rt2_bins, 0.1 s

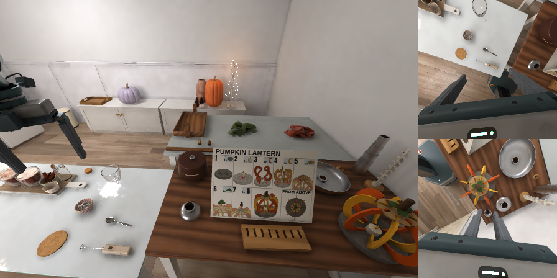R 456 -687 335, 0 0 -100, 80 -59 0, 33. L 419 472 352, 0 0 -100, 48 -88 0, 128. Base. Camera 142 6 639, 82 6 -56, 8 -100 0

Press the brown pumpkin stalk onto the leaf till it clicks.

1 128 128 128 128 128 128 190 128 128 128 128 128 128 0 128 128 128
